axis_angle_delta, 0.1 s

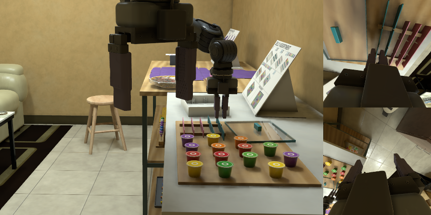R 578 -213 278, 0 0 -100, 0 -100 0, 94. L 125 381 61, 0 0 -100, -61 -79 0, 14. Base. Camera 1000 -517 389, -78 58 -24, 60 80 1

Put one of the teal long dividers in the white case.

right position: 0.0 0.0 0.0
left position: -0.2 -0.1 -2.2; rotation: 0.01 -0.07 -1.00 0.6
base: 0.0 0.0 0.0
